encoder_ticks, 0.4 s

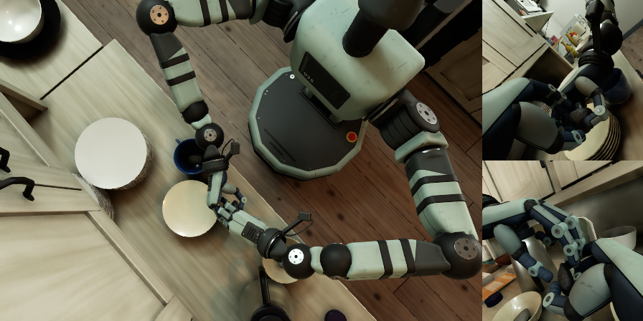R joints 108 31 56 113 -21 19 -11, 495 97 145, -9 96 -27, 97 15 19, 7, tips 15 25 91, 15 50 91, 5 38 54, -8 36 48. L joints 129 52 58 106 15 -31 -75, 498 87 166, 6 -41 -91, -34 85 -41, 33, tips 13 -17 104, 20 -62 106, 5 -63 105, -8 -34 56. Torso joints 577. Camera 475 94 1048, -8 -10 -99, -73 68 -1
3278,2398,2683,3336,1814,2265,1922,7,15,25,91,15,50,91,5,38,54,-8,36,48,3512,2639,2708,3251,2221,1693,1189,33,13,-17,104,20,-62,106,5,-63,105,-8,-34,56,577

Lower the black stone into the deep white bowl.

3278,2398,2683,3336,1815,2265,1922,0,14,28,89,16,47,90,5,37,55,-8,35,49,3504,2634,2706,3253,2214,1703,1186,30,13,-18,104,20,-59,106,5,-60,105,-8,-34,55,577
